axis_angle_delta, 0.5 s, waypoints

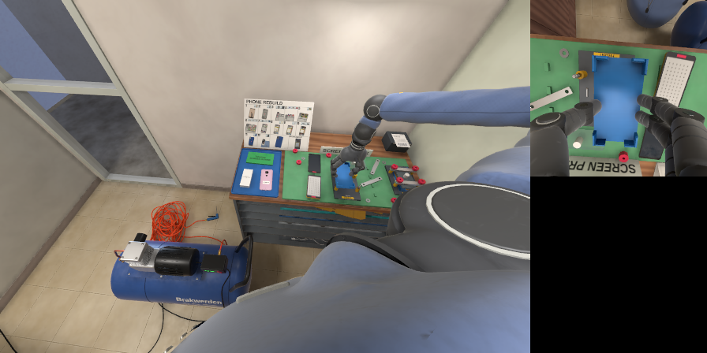R 480 -679 115, 0 0 -100, 54 84 0, 57, tips 0 -40 176, 15 40 178, -15 40 178. Base. Head -28 52. Camera 120 -47 878, 54 -28 -79, -47 -88 0

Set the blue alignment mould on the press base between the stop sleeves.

position: -1.6 -2.8 -0.9; rotation: -0.44 0.13 -0.89 1.0; gripper: 4.2; thumb: 0.0 2.3 -0.7; index: 0.0 -1.9 -0.4; middle: 0.0 -1.8 -0.4
base: 0.0 0.0 0.0
head: 0.1 0.0
